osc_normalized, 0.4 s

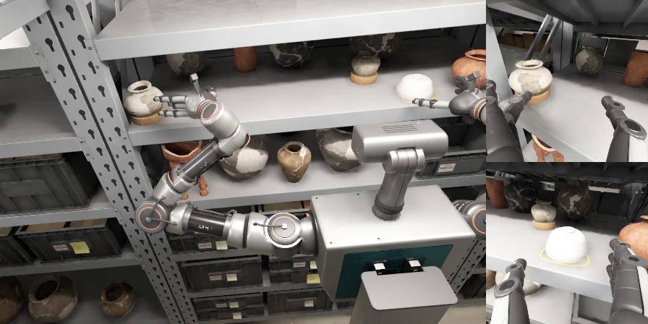R 406 -285 1602, 97 19 -18, 22 -96 18, 126, tips 0 -75 145, 23 73 147, 0 74 147, -23 73 147. L 426 506 1668, 89 43 -12, 43 -90 0, 112, tips 0 66 145, 23 -102 129, 0 -64 147, -23 -102 129. Base. Camera -476 343 2118, 77 1 -63, -5 -100 -8

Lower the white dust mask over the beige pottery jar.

[0.412, 0.059, -0.059, 0.004, 0.012, 0.183, -1.00, 0.000, 0.000, 0.000, 0.000, 0.000, 0.000, 0.000, 0.000, 0.000, 0.000, 0.000, 0.000, 0.000, 0.000, 0.000, 0.000, 0.000, 0.000, -0.78, 0.000, 0.000, 0.000, 0.000, 0.000, 0.000, 0.000, 0.000, 0.000, 0.000, 0.000, 0.000, 0.000, 0.000, 0.000]
